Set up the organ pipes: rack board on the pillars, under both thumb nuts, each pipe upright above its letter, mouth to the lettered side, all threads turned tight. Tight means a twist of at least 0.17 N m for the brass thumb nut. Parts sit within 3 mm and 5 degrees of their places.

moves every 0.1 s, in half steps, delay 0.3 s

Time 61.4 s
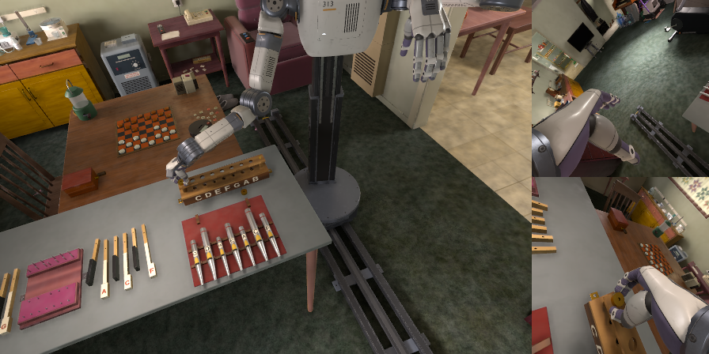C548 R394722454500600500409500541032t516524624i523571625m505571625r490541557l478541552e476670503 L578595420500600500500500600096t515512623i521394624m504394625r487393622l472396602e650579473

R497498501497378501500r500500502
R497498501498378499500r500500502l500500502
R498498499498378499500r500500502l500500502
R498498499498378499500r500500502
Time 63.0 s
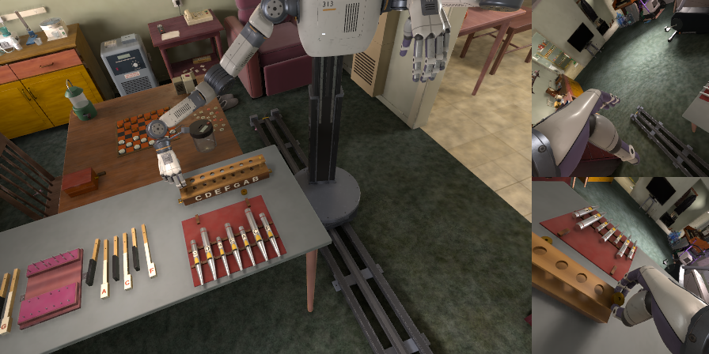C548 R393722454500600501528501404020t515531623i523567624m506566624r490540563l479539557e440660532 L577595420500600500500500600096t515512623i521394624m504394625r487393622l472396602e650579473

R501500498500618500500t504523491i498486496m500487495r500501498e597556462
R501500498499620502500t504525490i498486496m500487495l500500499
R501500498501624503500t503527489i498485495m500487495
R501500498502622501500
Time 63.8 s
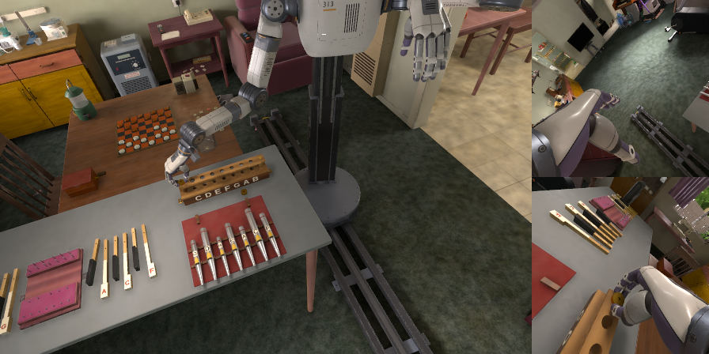C548 R394722454501600499403500474018t516532623i524566625m505564624r490541559l478541554e472678524 L578595420500600500500500600096t515512623i521394624m504394625r487393622l472396602e650579473

R500498500504582501500t501500500i499501500m500501500r500499501l500500501
R500498500502534501500t501498500i499503500m500503500l500500501
R500500500503484499500t500496500i499505500m500504500
R501500503501434498500t500492500i500507500m500507500r500500502l500500502e520548562
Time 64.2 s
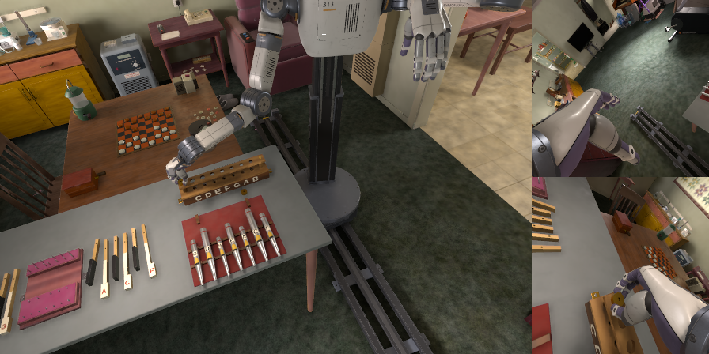C548 R394722453500600499414500551018t516531624i524565625m505564625r490542558l478541553e474668501 L578595420500600500500500600096t515512623i521394624m504394625r487393622l472396602e650579473

R501500503500402500500t499491500i500505500m501508500r500499504
R500500504500384500500t499495500i500502500m501505500r500499504
R499500502500378500500m501501500r500499504l500500502
R497498501500378500500e460526615
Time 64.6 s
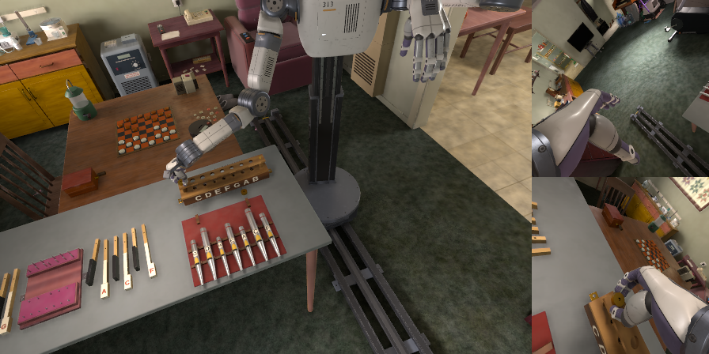C548 R394722453500600500417500556025t516528624i523569625m505567625r490541559l478541554e474669502 L577595420500600500500500600096t515512623i521394624m504394625r487393622l472396602e650579473

R497500501497378501500r500500502l501499503
R497498501498380499500
R497498501498382499500l501499502
R497498501498384499500r500500501
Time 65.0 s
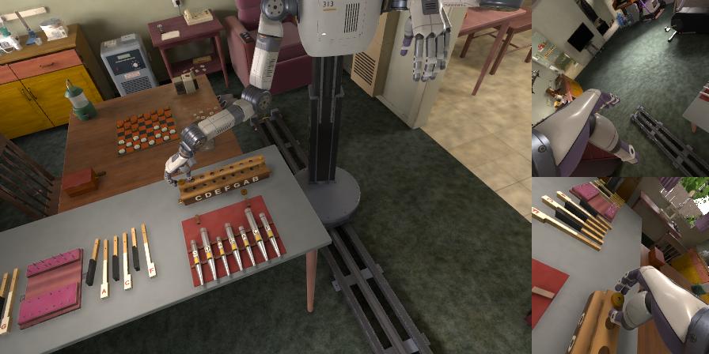C548 R394722454500600501404500471036t515521624i523573625m506573625r490540564l478541557e472678523 L578595420500600500500500600096t515512623i521394624m504394625r487393622l472396602e650579473

R497500501498388499500
R497500501499390497500e421438483
R496500499499388497500
R497498497499392497500t500508500i500491500m500491500
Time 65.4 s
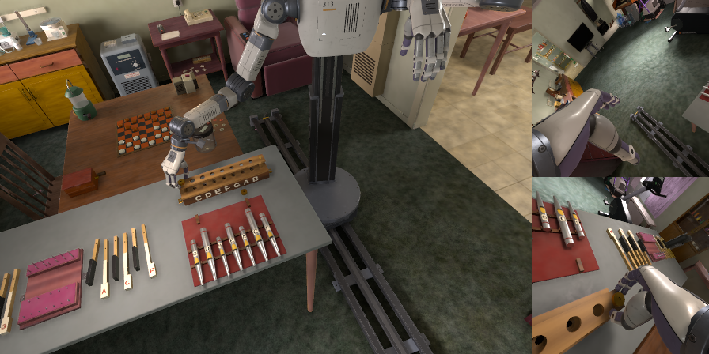C548 R394722454499600501456500410036t515521624i523573625m507572625r490540566l479539559e454672540 L578595421500600500500500600096t515512623i521394624m504394625r487393622l472396602e650579473

R496498499498412499500t500507500i500497500m500497500r500500499
R497498501500438500500t502522495i499490498m499490497r500500497l500500498
R499498502500468500500t504534486i498482494m499486493
Rt505540481i498476492m499482492r500500497l501500497
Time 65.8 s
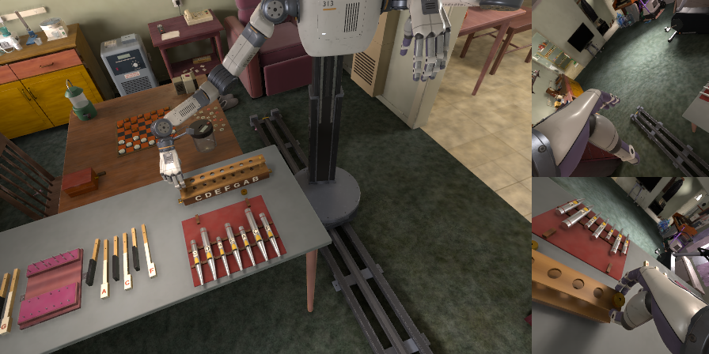C548 R394722454499600500529501404033t515523624i524571625m506570625r490540566l479539559e440659532 L578595420500600500500500600096t515512623i521394624m504394625r487393622l472396602e650579473

Rt503537481i498475491m500485493r500500497
Rt502538480i498472490m500484493l501501498
Rr500500497l500500498
R504498501502518501500t501538481r500500497l500500498
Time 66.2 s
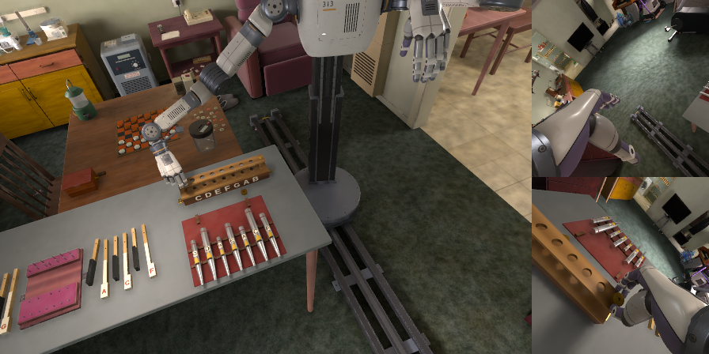C548 R393722454499600500555500416022t517530623i523572626m506564623r491540563l479539557e436653523 L577595420500600500500500600096t515512623i521394624m504394625r487393622l472396602e650579473

R503498503502542501500
R505498504502572501500r499501497l500501498
R504500501500596500500t502537481i496475491l500501498e556572576
R504500501500612500500t503536482i496477492e578578559
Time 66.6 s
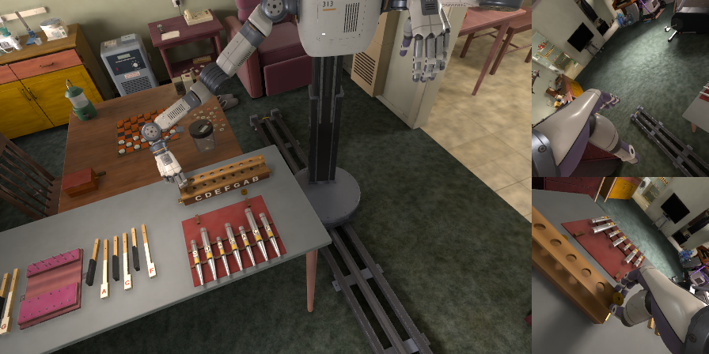C548 R393722454500600500551500414022t518531623i524571626m507564623r491540560l479540555e437654525 L577595420500600500500500600096t515512623i521394624m504394625r487393622l472396602e650579473

R502498501500616500500t504535483i495481493r500501499l500501498
R500500500499618502500t506533484i495482494m498483493e590560502
R500500500499622502500t507532485r500502499
R497498501501622503500i495483494
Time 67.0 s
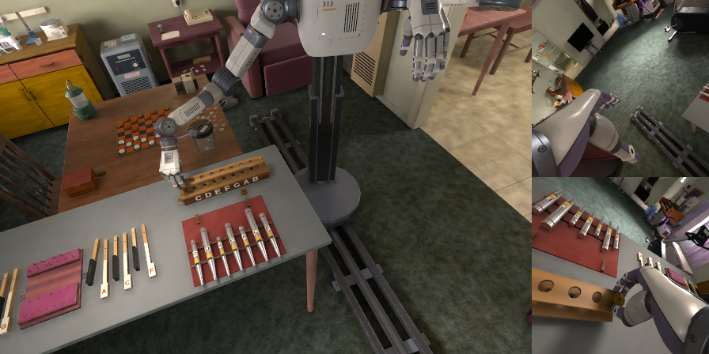C548 R394722454500600500504500400020t514531623i526567625m507565624r490540558l479541552e447667538 L577595421500600500500500600096t515512623i521394624m504394625r487393622l472396602e650579473

R492498503501624503500t511530487
R489498506503626503500t512527488i494488495m500482493r500501499
R491500505502624501500t509524490i496492497m500480492
R496500505502622501500t501523490m500483493
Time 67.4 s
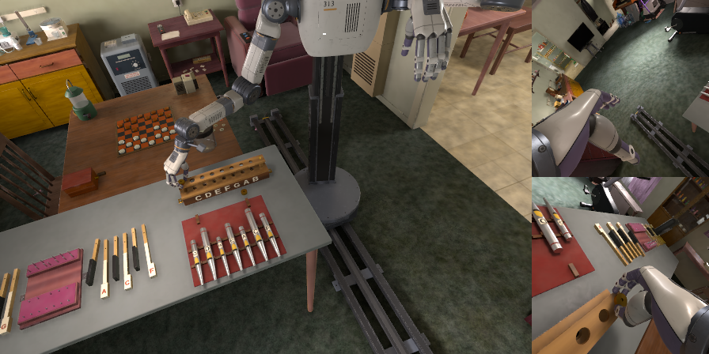C548 R396722453501600499431500427018t509533622i528564625m505568625r490542556l478541551e465677533 L578595420500600500500500600096t515512623i521394624m504394625r487393622l472396602e650579473

R499500504502622501500t497520492m500487495
R499498502502608501500t496510497i499495498m500495498
R500498504502584501500t498500500i501500500m501501500
R500498504502538501500t499498500i501502500m501503500
